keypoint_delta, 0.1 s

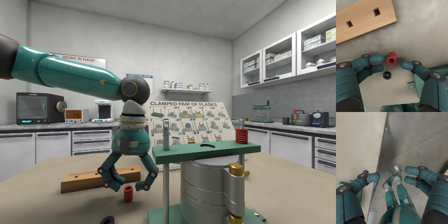R 390 86 113, 0 100 1, 56 1 -83, 48, tips 0 -33 130, 12 33 131, -12 32 131. L -95 185 269, -7 100 1, 99 7 -9, 32, tips 0 25 130, 12 -24 131, -12 -24 130. Base. Head 21 0. Camera 212, 0 0 100, 100 0 0

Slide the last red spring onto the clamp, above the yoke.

R500500500503500496498500504t500500500i500500500m500500500 L500517500505501499497501500t500500500i500500500m500500500
